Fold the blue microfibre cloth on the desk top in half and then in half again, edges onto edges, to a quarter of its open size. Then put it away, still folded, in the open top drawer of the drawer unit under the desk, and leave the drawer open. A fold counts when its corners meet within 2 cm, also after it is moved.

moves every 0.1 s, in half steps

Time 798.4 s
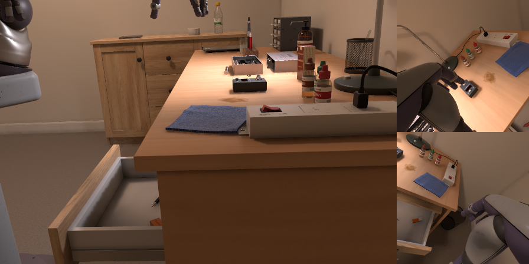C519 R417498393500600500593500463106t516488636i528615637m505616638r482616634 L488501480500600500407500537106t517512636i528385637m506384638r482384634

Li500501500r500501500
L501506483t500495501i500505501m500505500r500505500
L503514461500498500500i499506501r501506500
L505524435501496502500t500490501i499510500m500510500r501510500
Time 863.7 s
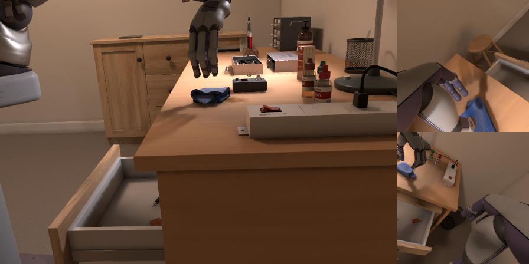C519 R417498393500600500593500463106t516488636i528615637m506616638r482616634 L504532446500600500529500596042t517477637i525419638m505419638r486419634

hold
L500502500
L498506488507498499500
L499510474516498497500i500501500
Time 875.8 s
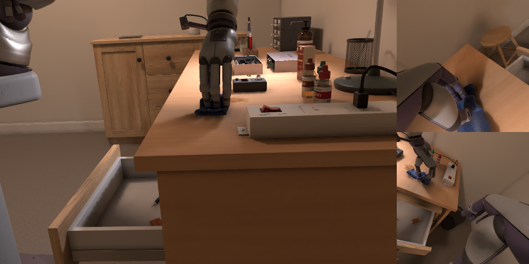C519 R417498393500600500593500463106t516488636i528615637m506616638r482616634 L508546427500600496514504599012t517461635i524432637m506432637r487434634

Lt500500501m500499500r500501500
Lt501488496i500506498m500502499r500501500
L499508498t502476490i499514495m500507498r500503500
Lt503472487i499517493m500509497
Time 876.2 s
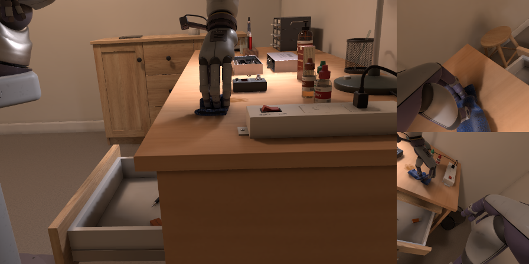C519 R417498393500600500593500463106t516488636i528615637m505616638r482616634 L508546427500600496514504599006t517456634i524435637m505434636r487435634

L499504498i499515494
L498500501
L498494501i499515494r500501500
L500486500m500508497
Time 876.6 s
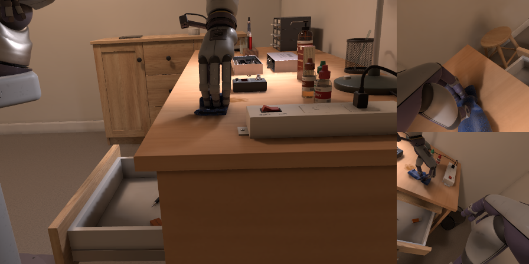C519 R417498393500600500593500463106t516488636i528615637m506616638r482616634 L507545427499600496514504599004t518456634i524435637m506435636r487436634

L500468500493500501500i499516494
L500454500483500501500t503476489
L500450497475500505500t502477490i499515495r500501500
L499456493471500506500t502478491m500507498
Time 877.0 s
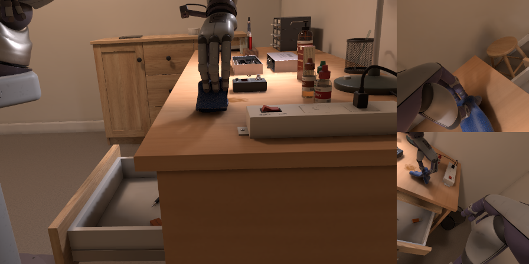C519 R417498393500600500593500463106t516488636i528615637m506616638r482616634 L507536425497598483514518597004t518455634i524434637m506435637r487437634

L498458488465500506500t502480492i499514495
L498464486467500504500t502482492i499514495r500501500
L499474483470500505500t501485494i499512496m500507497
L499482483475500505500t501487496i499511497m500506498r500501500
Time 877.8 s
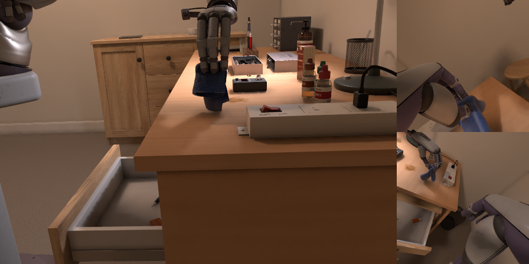C519 R417498393500600500593500463106t516488636i528615637m506616638r482616634 L507528420494590456513544589005t517455635i524433638m506434638r487439634

L500500500t500498499i500506498r500501500
Lt500498500i500505499m500503499
Lt499499500i500504499
Lt499500500
Lr500501500
Li500503499
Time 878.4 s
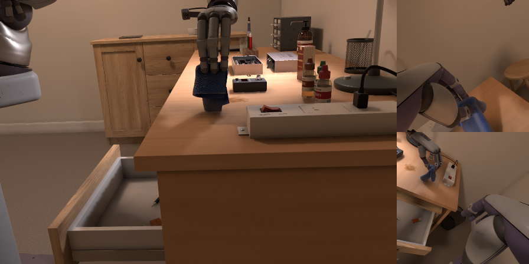C519 R417498393500600500593500463106t516488636i528615637m506616638r482616634 L507528420494590456513544589008t517459636i524434638m505435638r487441634

Lt500499500
Li500502500m500501500
L500500497497500500500t499500500
L498500486488500502500
L495502475480500504500t500499500
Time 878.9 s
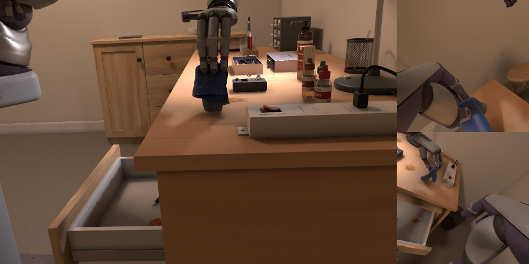C519 R417498393500600500593500463106t516488636i528615637m505616638r482616634 L506528418493587451512549586009t517460637i524435639m505435638r487441634

L495506473473500505500
L495504473467500504500
L498504479467500504500
L498506488471500503500m500502499r500501500
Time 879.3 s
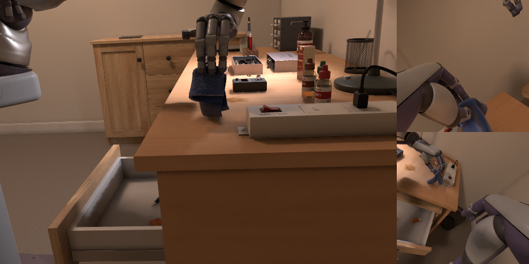C519 R417498393500600500593500463106t516488636i528615637m505616638r482616634 L505528411490573433510568573009t517460637i524435639m506435638r487441634

L502510509481500503500
L505512527
L507518549
L510522565503500500500
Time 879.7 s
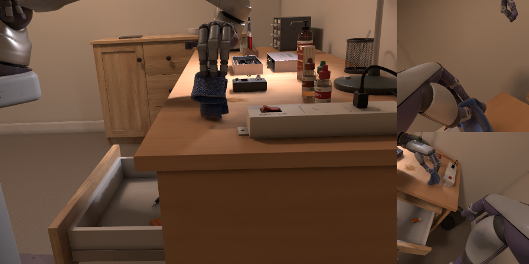C519 R417498393500600500593500463106t516488636i528615637m506616638r482616634 L507531419490570429510572569008t517460637i524435639m506436638r488442634

L510522570507500499500
L509520563512500498500
L508522559516500497500
L508524556519500497500
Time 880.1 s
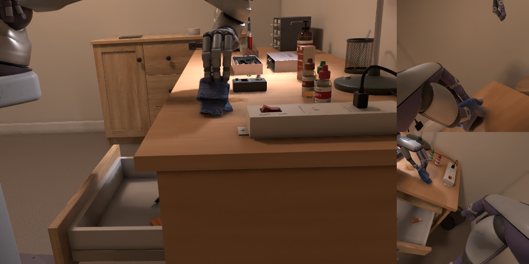C519 R417498393500600500593500463106t516488636i528615637m505616638r482616634 L508536434491576436511565576008t517460637i524435638m506436638r488442634

L509524548520500499500
L508524543519500497500
L507524539519500497500
L505524530516500497500
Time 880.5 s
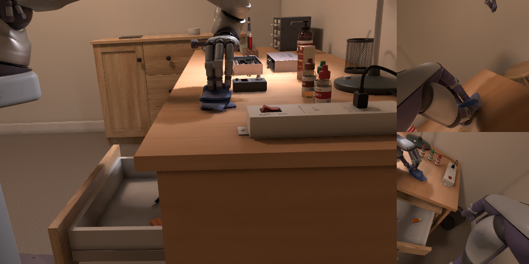C519 R417498393500600500593500463106t516488636i528615637m506616638r482616634 L510542443493585447512553584008t517461637i524435638m506436638r488442634

L502522521513500497500
L502518514513500500500
L501508507520500499500t500500499i500500499m500499500r500497500
L500500503526502497500t500501499m500498500r499494500
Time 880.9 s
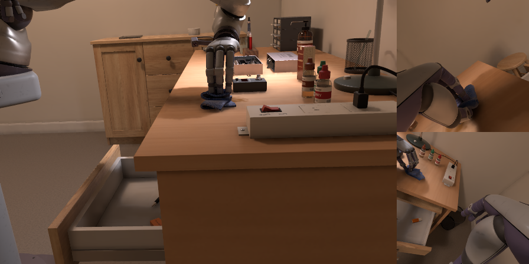C519 R417498393500600500593500463106t516488636i528615637m505616638r482616634 L510545446494591458513542590010t517461637i524435638m506436638r487440634

L500498503525500495500t500507500i501495500m500493500r499492499
L501500504520500496500t500503500i500498500m500497500r499493500
L501498504516500497500t500508500i501493500m500492500r499490500
L503498503512500498500t500503500i500496500m500496500r500495501
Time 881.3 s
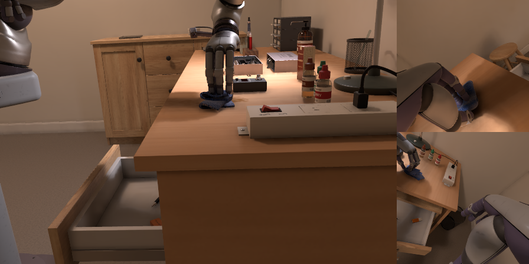C519 R417498393500600500593500463106t516488636i528615637m505616638r482616634 L511545448496596471514529595022t517467637i524429638m505429638r486430634

L501500504512500498500t500507500i501491500m500491500r499492500
L501500504512500498500t500502500i500495500m500496500r500497500
L500500506510500499500t500507500i501491499m500491500r499493500
L500496506510500499500t500507500i501491499m500491500r499493500
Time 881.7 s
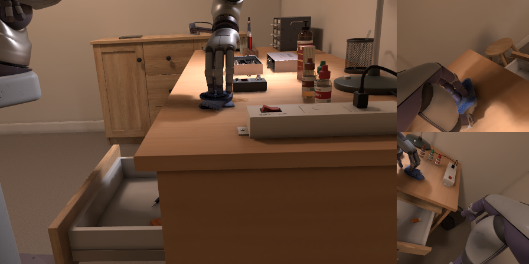C519 R417498393500600500593500463106t516488636i528615637m505616638r482616634 L511545450497598479514521597036t516473637i525420638m505421638r486423634

L501480502516500497500i501492499m500491499
L500464497520500496500i500496500m500494500
L499462496521498498500t500502500i500502501m500501500
L500470494521492498500t500505500i500500501m500501501r500496500
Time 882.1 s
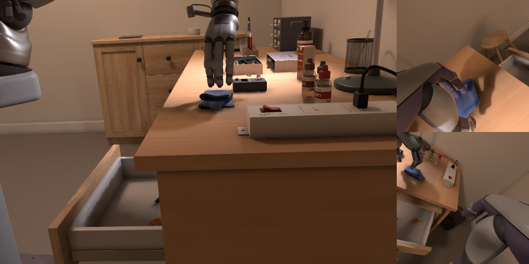C519 R417498393500600500593500463106t516488636i528615637m505616638r482616634 L511538450499600493513507599046t516478637i525416638m506415637r485418634

L498476491519484497500
L498478491517476496500t500505500i500498500m500498500r500495500
L499482490516470497500t500505500i500496500m500496500r500495500
L498484488514466498500t500503500i500498500m500498500r500497500
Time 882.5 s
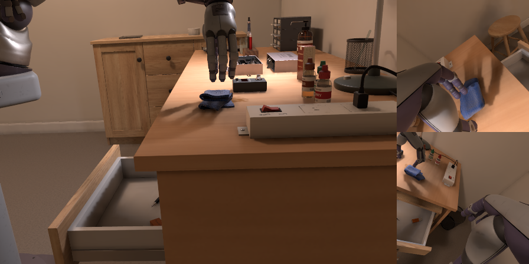C519 R417498393500600500593500463106t516488636i528615637m505616638r482616634 L511534448501600506493494600055t516484637i526413638m505413638r485412634

L498488488513466500500t500506500i501494500m500494500r499494500
L499488490510466499500t500502500i500498500m500498500r500498500
L501492492507464499500t500507500i501493500m500493500r499493500
L499492490507464499500t500502500i500498500m500498500r500498500
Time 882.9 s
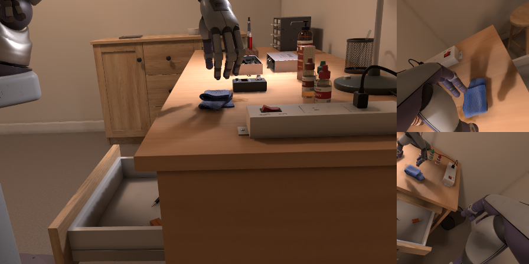C519 R417498393500600500593500463106t516488636i528615637m506616638r482616634 L510532446498599513467487593065t516489637i526408638m505407638r484407634

L499494490508464501500t500507500i501493500m500493500r499493500
L499494490508464501500t501502500i500498500m500498500r500498500
L501496492506462500500t501507500i501493500m500493500r499493500
L501494492504462499500t500503500i500498500m500498500r500498500
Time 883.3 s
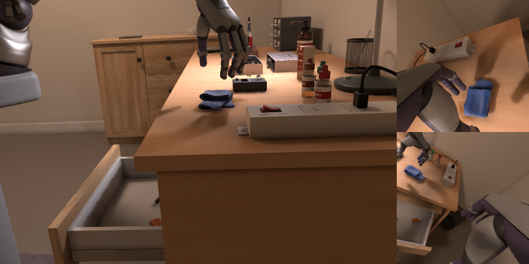C519 R417498393500600500593500463106t516488636i528615637m505616638r482616634 L510530445493598517442482580076t517494637i527402638m505402638r484401634

L501496492504464499500t500507500i501493500m500493500r499493500
L499498490503464500500t500505500
L501500492502462499500
L502498493502462496500r500499500
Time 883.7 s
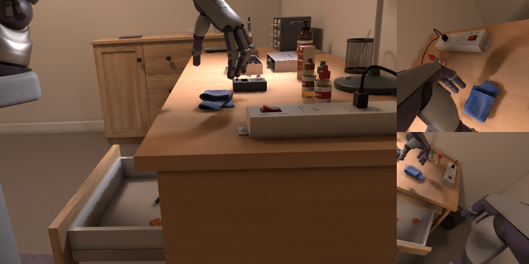C519 R417498393500600500593500463106t516488636i528615637m505616638r482616634 L510530443489598516423481560087t517500637i527397638m505397638r483396634

L501498492499462493500
L499500493497464490500
L498502494495466488500
L499502493494466487500
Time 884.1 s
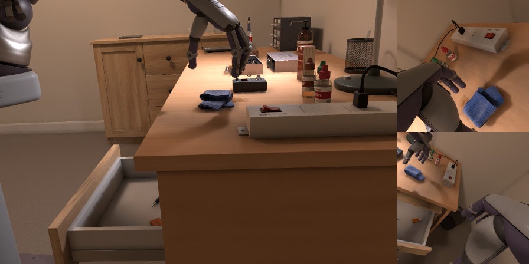C519 R417498393500600500593500463106t516488636i528615637m506616638r482616634 L509530441492599512408488538087t517500637i527397638m506396638r483396634

L499504493494466484500
L499504493496468483500
L499504493497474484500
L498502494497480487500
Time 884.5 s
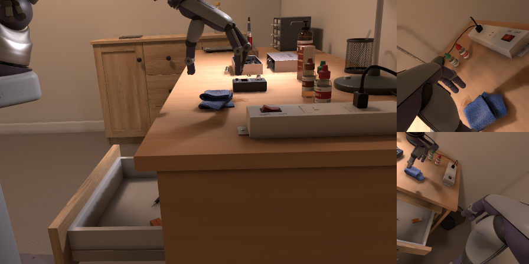C519 R417498393500600500593500463106t516488636i528615637m506616638r482616634 L509531439501600509402500517087t517500637i527397638m506396638r483396634

hold
hold
hold
L502502499501506504500t500497500i500502500m500501500r500502500
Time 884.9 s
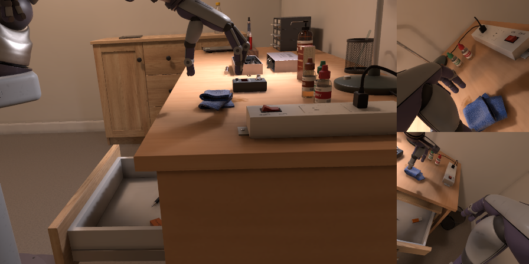C519 R417498393500600500593500463106t516488636i528615637m506616638r482616634 L509531439503600508401501515087t517500637i527397638m505396638r483396634

L503502497502514512500t500489501i500506501m500503500r501506500
L500500497503522519500t500496500i500504500m500505500r500505500
L502500496504528520500t500497500i500504500m500505500r500505500
L502500493504530517500t500499499m500505500r500505500
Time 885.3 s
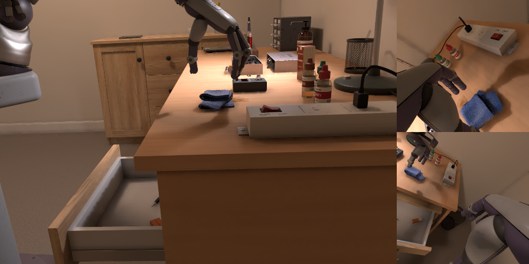C519 R417498393500600500593500463106t516488636i528615637m506616638r482616634 L509532438491599511406488532076t517494637i527402638m506401638r484402634

L500500494506532516500t500495500i500505500m500505500r500505500
L500498494506532516500t500497500i500504500m500505500r500505500
L499500493506534513500t500494500i499506500m500507500r500505500
L496502493505536512500t500497500i499509500r500505500
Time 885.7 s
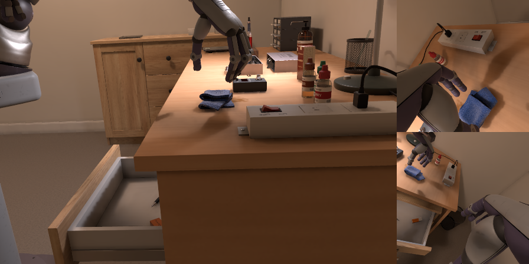C519 R417498393500600499593500463106t516488636i528615637m506616638r482616634 L509531437485597518419477554064t517489637i526408638m506409638r485409634

L498502494506534510500t500494500i499506500m500507500r500505500
L498502494505536509500i500505500m500505500r500505500
L496500493504536507500t500494500i499506500m500505500r500505500
L496500493502536506500m500505500r500505500
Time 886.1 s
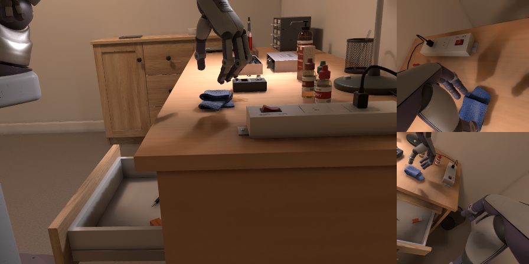C519 R417498393500600500593500463106t516488636i528615637m506616638r482616634 L509531436484596525437471572051t517483637i525416638m505415638r485415634

L496500493501536504500t500496500i499506500m500505500r500505500
L496500495501536502500t500496500i500504500m500505500r500505500
L498500494501536502500t500496500i500503500m500504500r500504500
L498500494500538503500t500496500
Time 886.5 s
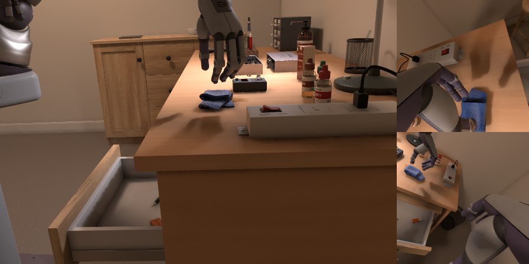C519 R417498393500600500593500463106t516488636i528615637m505616638r482616634 L508531435490595529460470586041t517479637i525421638m506421638r486420634

L497502497498536504500t500497499i500503499
L497500497493534501500t501490498i499506498m500504499
L497500497489534499500t500498500i500501500m500501500
L497502500486532499500i500498501
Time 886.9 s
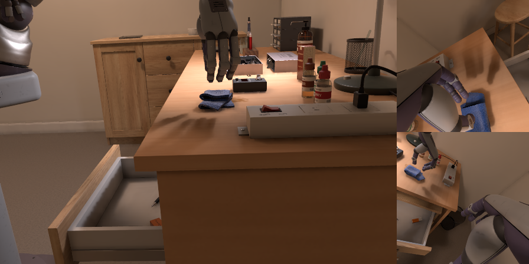C519 R417498393500600500593500463106t516488636i528615637m505616638r482616634 L508531434498597525484475596033t517473636i525424638m506423638r486421634

L497504500482530500500m500498500
L497504500480530501500
L499504498479528502500
L500506500479526502500
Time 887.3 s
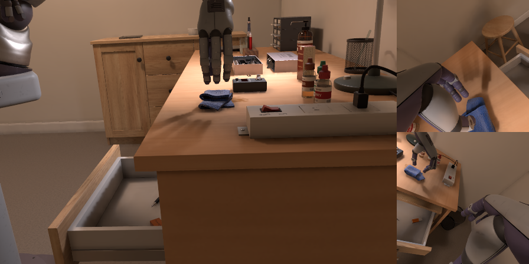C519 R417498393500600500593500463106t516488636i528615637m506616638r482616634 L508532433501600510506490599037t517475637i525422638m505422638r486421634

L501510502481522503500
L500526500488512502500
L500542500
L498542501
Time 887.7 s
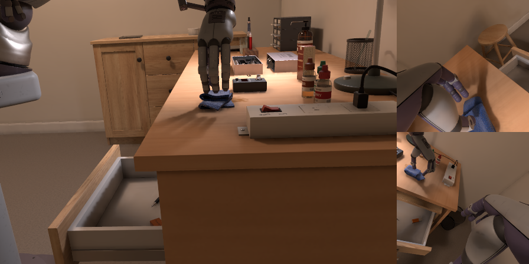C519 R417498393500600500593500463106t516488636i528615637m506616638r482616634 L508539433501600503514497599037t517475637i525422638m505422638r486421634

L500536500
L500526500
L500518500t500498500i500502499m500502500r500503500
L500508503498500501500t500496499i500504499m500501500r501507500
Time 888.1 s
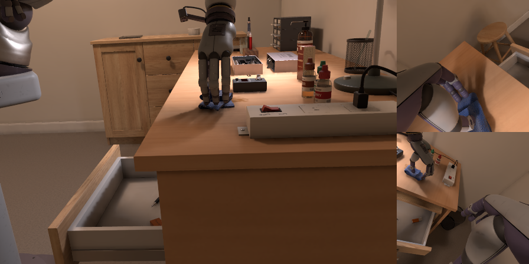C519 R417498393500600500593500463106t516488636i528615637m506616638r482616634 L508544433501600503514497599035t517474637i525423638m506423638r486422634

L502504506t501488497i499508498m500503499
L502502506t502476493i499514496m500506498
L500500506t503469489i499518495m500509497
L500500506m500508498r500502500
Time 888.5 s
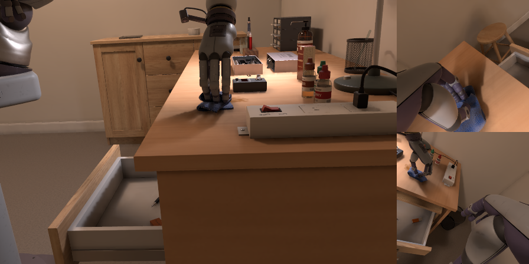C519 R417498393500600500593500463106t516488636i528615637m505616638r482616634 L508544434500600502514498599003t518452631i524436635m506430635r486428634

L502498506497500500500t501486494i499510497m500506498r500503500
L501498507494500500500t502487495i499512496m500505499r500504500
L502498509493500501500t502487495i499513496m500504500r500504500
L502500509493500501500t502486495i499514496m500504500r500504500
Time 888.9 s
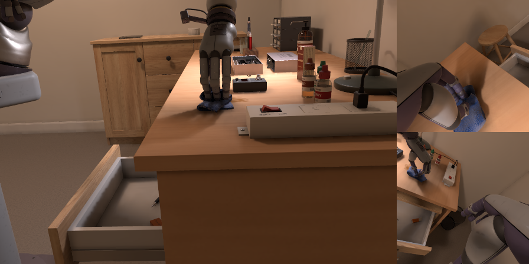C519 R417498393500600500593500463106t516488636i528615637m505616638r482616634 L508544435500600498514502599000t518450631i524435636m506435635r487432634

L501500507494500502500t502485494i499516495m500504500r500504500
L500500506494502502500t502484493i499517494m500505499r500504500
L501500504496500501500t502483492i499518493m500506498r500504500
L500498503504500499500t502482492
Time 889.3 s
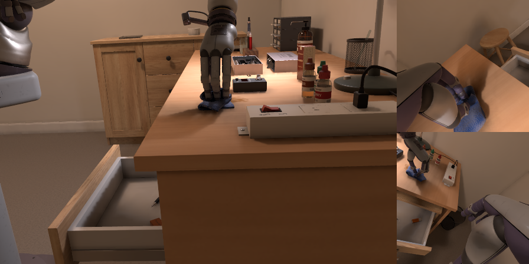C519 R417498393500600500593500463106t516488636i528615637m506616638r482616634 L508544437499600495514505599000t518450632i524435637m505436635r487437634

L500496500512500498500i498519493m500506498r500502500
L500490497
L502484499t502481491i498520492m500507498r500502500
L500478500i498520492
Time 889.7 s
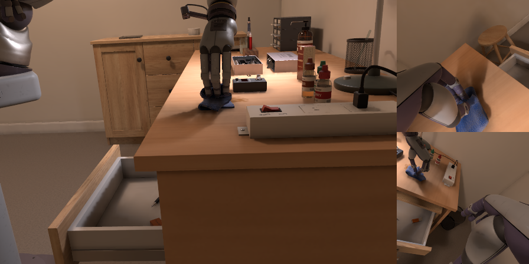C519 R417498393500600500593500463106t516488636i528615637m506616638r482616634 L508541437500600500514500599000t518450633i524436638m506437636r487439634

L500476500r500502500
L500484500
L500494500t502481491
Lt502482492i498519493
Lt502483493i499518493
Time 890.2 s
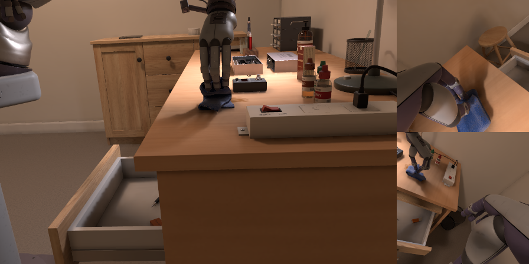C519 R417498393500600500593500463106t516488636i528615637m505616638r482616634 L508538436500600500514500599000t518450633i524436638m506437636r487441634

Lt501484494m500505498r500501500
L501494504497500500500t501486494i499517494
L502486509496500501500t501488495i499516494m500505498
L502480514493500501500t500491496i499515495r500501500
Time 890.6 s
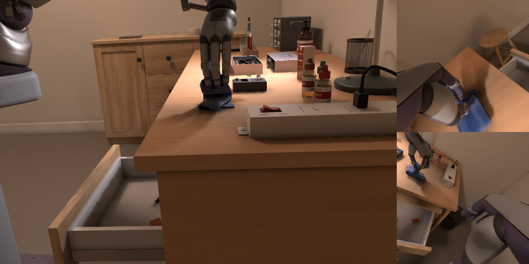C519 R417498393500600500593500463106t516488636i528615637m505616638r482616634 L509536438499600497514503599000t518450634i524435639m505437637r488441634

L503478516493500501500t500493498i499513496m500504499
L503480519491500502500t500494498i499512496m500503499
L504484520491500502500t500495498r500501500
L503488519493500501500t500497499i499510496
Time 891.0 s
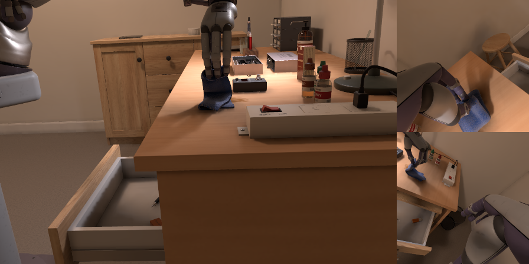C519 R417498393500600500593500463106t516488636i528615637m505616638r482616634 L509532442499600491514509599000t518451634i524436639m506438637r488442634

L502492514496500501500t499499500i499509497m500502499
Lt499499500
hold
Lt500498500i499507498m500501500
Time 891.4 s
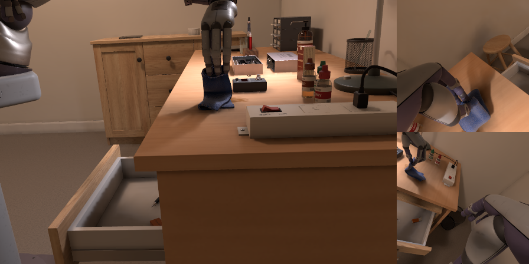C519 R417498393500600500593500463106t516488636i528615637m506616638r482616634 L509531443498599490514510598000t517453635i523437638m506438637r488443634

Lt500499500
Lt500499500i500506498
Lt499500500i500505498r500501500
hold
